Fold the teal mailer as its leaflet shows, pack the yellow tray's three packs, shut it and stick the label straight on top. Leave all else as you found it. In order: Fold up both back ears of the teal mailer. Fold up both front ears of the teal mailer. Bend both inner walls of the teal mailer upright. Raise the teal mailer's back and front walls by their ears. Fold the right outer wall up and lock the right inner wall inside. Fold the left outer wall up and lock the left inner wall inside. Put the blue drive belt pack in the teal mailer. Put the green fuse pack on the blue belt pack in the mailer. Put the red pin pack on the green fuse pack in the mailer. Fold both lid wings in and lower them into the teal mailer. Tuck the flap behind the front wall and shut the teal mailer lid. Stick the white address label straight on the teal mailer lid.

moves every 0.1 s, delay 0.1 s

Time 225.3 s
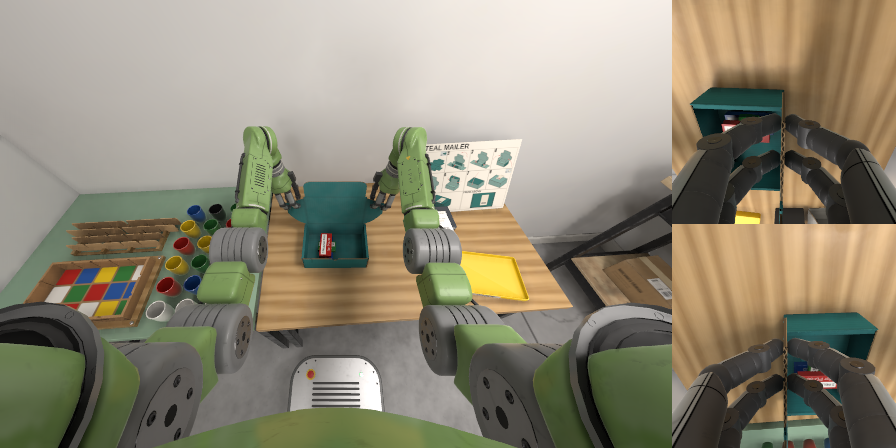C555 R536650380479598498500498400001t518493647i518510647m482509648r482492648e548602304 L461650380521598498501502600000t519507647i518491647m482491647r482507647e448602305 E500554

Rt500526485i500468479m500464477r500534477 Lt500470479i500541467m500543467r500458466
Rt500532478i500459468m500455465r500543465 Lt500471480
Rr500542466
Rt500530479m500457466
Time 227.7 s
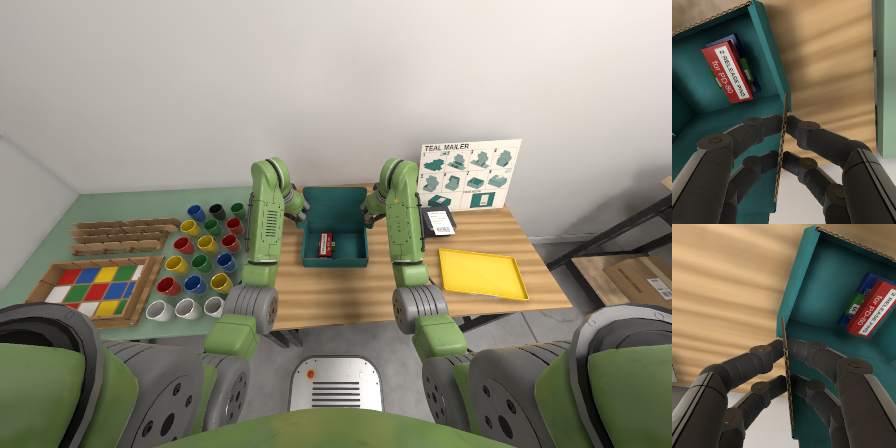C555 R529651367490596528404498474000t518496646i518508645m482509647r482498645e544625280 L467651367510595528404502527000t518505645i518494646m482491647r482503645e453625281 E500554

R492503491506530504500 L508503490505470496500
R494502492505524503500 L506503492505476497500
R497501495504516502500 L503502495504484498500
R500501498
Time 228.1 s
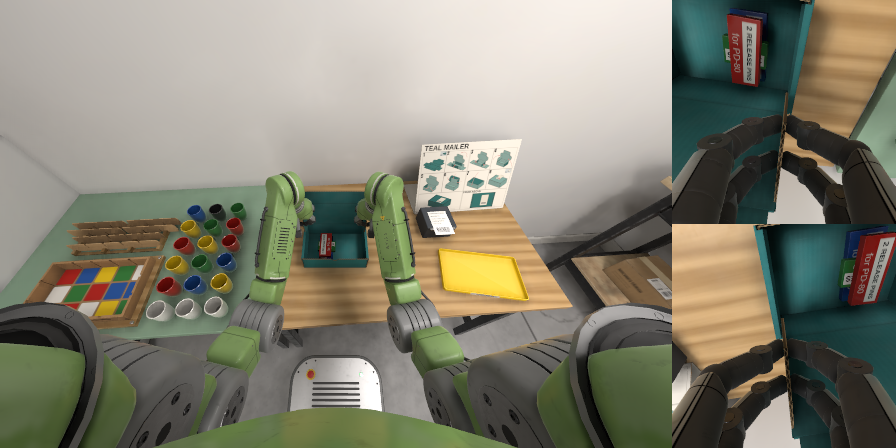C555 R525652364498593537401493513000t518496646i518508645m482510647r482498645e541629273 L471652364502593538401507488000t518505645i518493645m482491647r482503645e456630274 E500554

L498501499
R503500500
hold
R503501497503501500500 L498502497503499500500m500545466r500463471
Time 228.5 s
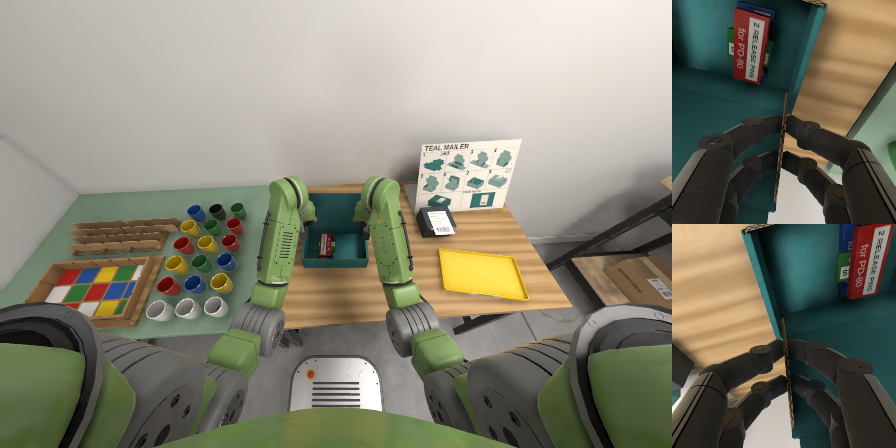C555 R525652363499592539402492518000t518496646i518508645m482510647r482498645e541630272 L472652364501592539402508482000t518505645i518493646m482491647r482503645e456631272 E500554

R503504493507501499500 L498504493507499501500
R503508487513501499500m500453464r500536471 L497509487512500501500
R503513482518500499500 L497513482518500501500
R503516479521499499500 L497517479522500501500
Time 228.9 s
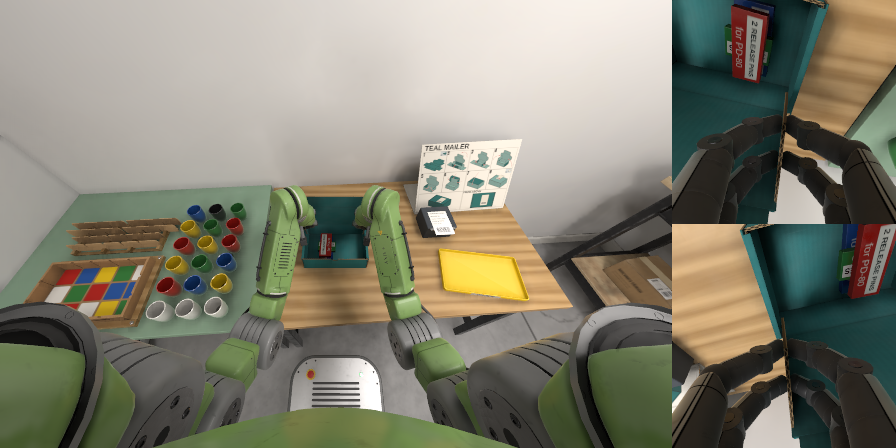C555 R525655360500587550402490517000t518496646i518508645m482510647r482498645e543636258 L471654360500587550402510484000t518505645i518493645m482491647r482502645e454637259 E500554

R503518480523499498500 L498519480523501502500
R502520482523499498500 L498521482522502502500
R502521484523498497500 L497522484522502503500
R503522487522497496500 L497523486522502504500
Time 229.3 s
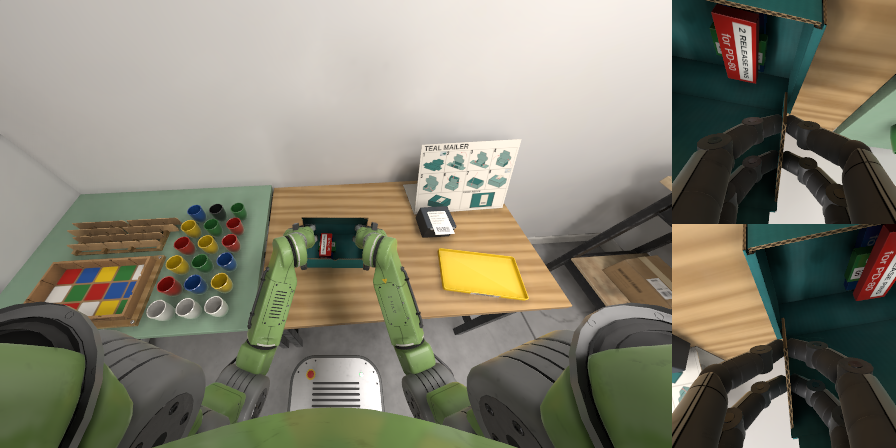C554 R525661354500570572401489511000t518496646i518508645m482509647r482497645e549641240 L471660355500569572401511490000t518505645i518493646m482491647r482503645e448641241 E500554

R503523488522497495500 L498524488522503505500
R502520490519496494500 L498521490518504506500
R501515492514495493500 L498516492513505507500
R501510495509496493500 L499511495508505507500
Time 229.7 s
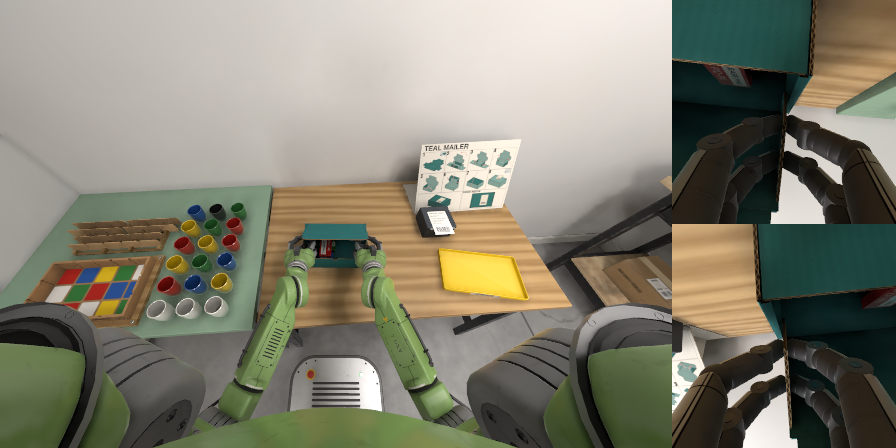C554 R526669350500546589400494503000t518496646i518508645m482509647r482497646e556641224 L471668351500546589400506497000t518505645i518493645m482491647r482503646e441641224 E500554

R501505498505497495500t501529480m500454463r500538470 L499507497505503506500m500545464
R500502499502498497500 L500503499502502504500
L500502499m500544466r500460469
hold
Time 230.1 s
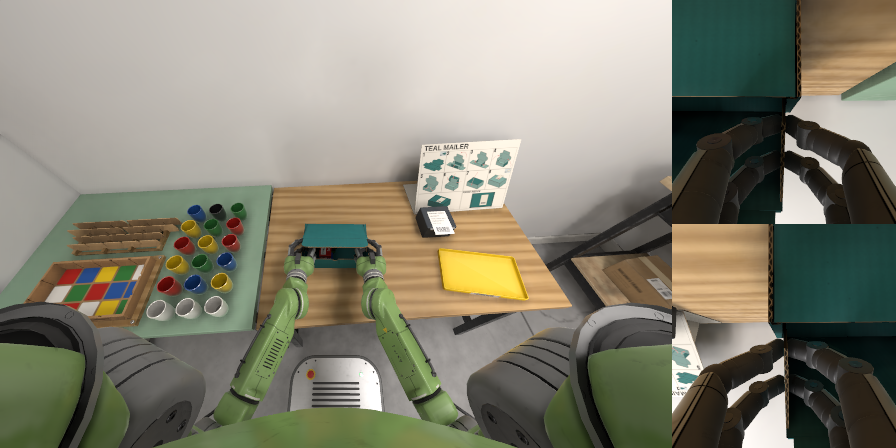C554 R526671349499539592400502498000t519496646i518508645m482507647r482496646e557640221 L470671350502538592400498503000t518505645i518493646m482493646r482505646e440640221 E500554

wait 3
Rt500516492i500477488m500474485r500523487 L500500499500500500500
Rt500499500i500499500m500499500r500501500
Ri500501500m500501500r500499500
Rt500499500i500501500m500501500r500499500
Rt500499499i500501499m500501499r500499499
Rt500498499i500502499m500502499r500499499
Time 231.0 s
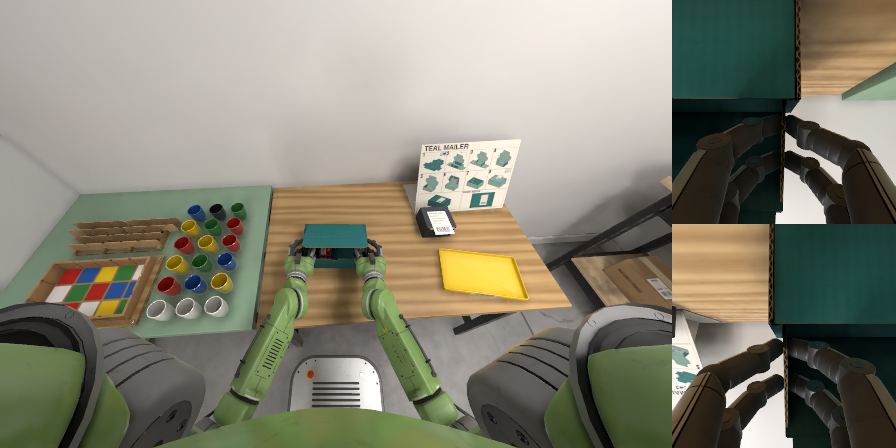C554 R526671349499539592400502498001t519493647i518510646m482510647r482493647e557640221 L470671349502538592400498503000t519505645i518493646m482493646r482505646e440640221 E500554

Rt500491499i500509500m500508499r500490499
Rt500486500i500513500m500511499r500485499
Rt500489501i500510501m500509500r500488500
Rt500495501i500504501r500494501
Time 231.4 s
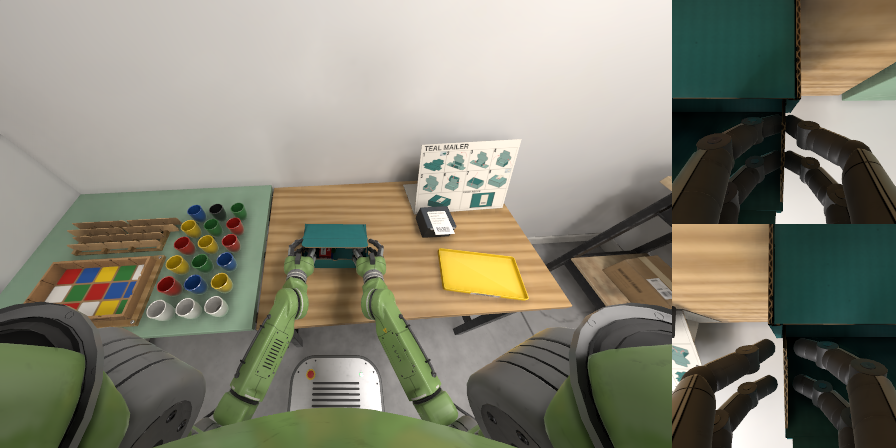C554 R526671349499539592400502498020t518483646i518519646m482517646r482483646e557640221 L470671349502538592400498503000t519505645i518493646m482493646r482505646e440640221 E500554

hold
hold
Ri500499500
Lt500472481m500543466r500459468
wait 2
R500498497
R500496493
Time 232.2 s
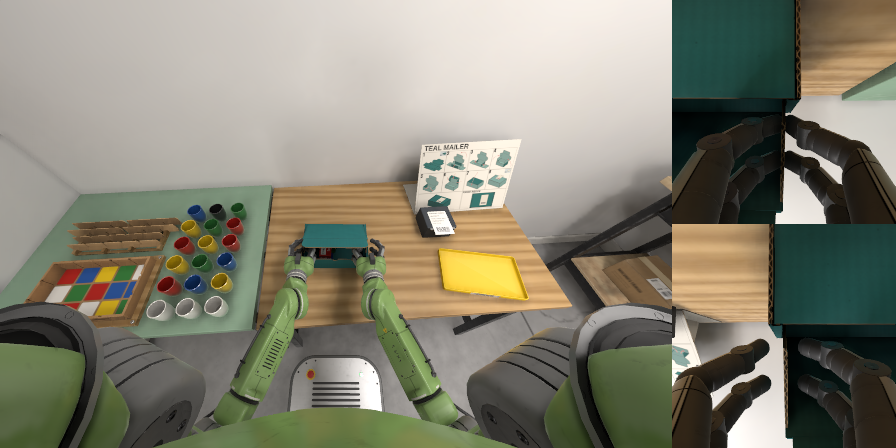C554 R526671349499539592400502498024t519480647i518520647m482520646r482480647e557640220 L470671349502538592400498503000t519505645i518493646m482493646r482505646e440640221 E500554

R500494489
R499493485500500499500
R499493481
R500493479
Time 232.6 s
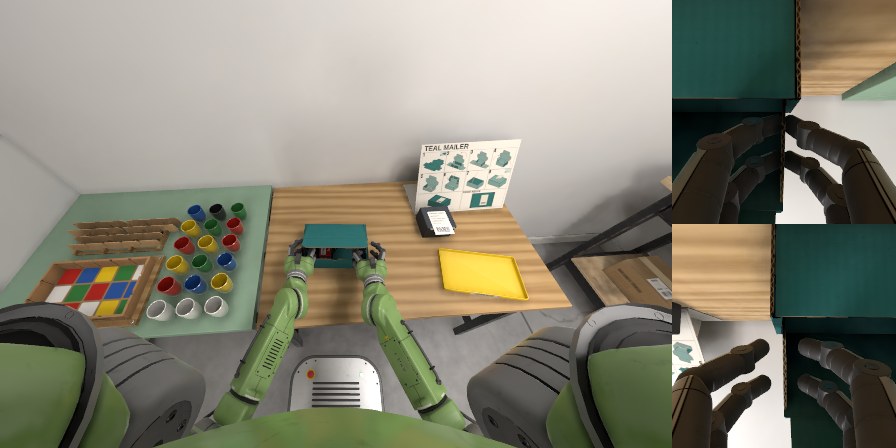C554 R526668343500539592400503498024t519480647i518520647m482520646r482480647e561638216 L470671349502538592400498503000t519505645i518493646m482493646r482505646e440640221 E500554

R500494480
R500496484
R500497490
hold
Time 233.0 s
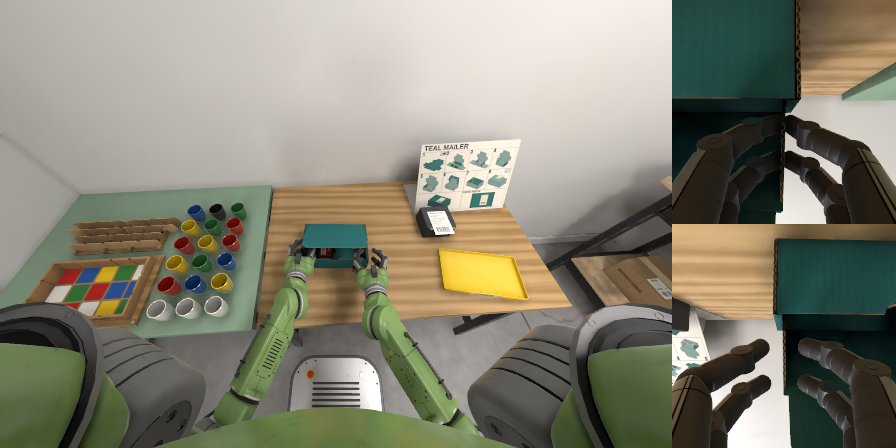C554 R526667336499539592400503498024t518480647i518520647m482520646r482480647e565636213 L470671350502538592400498503000t519505645i518493646m482493646r482505646e440640221 E500554

R500500499
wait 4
R500500500
hold
hold
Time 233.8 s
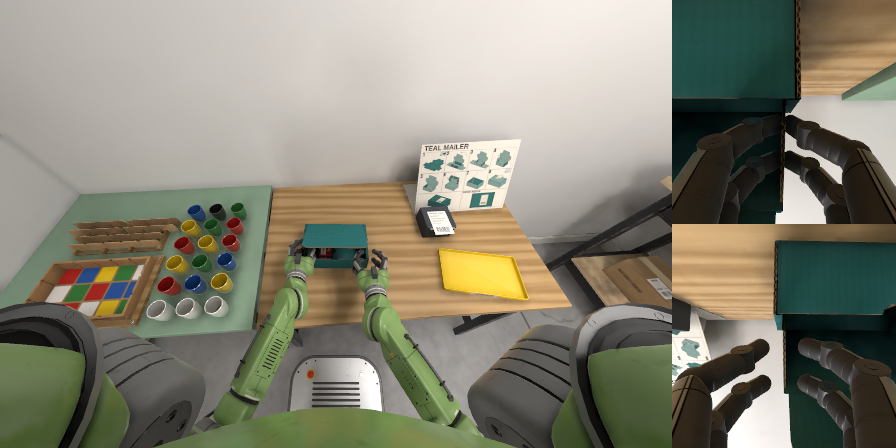C554 R526667336499539592400503498024t519480647i518520647m482520646r482480647e566636212 L470671349502538592400498503000t519505645i518493646m482493646r482505646e440640221 E500554

R492497494498498494500t500505500i500495500m500495500r500506500
R484494488496495487500
R478491483495490478500t500505500i500495500
R476489482494486470500t500505500i500495500m500495500r500506500
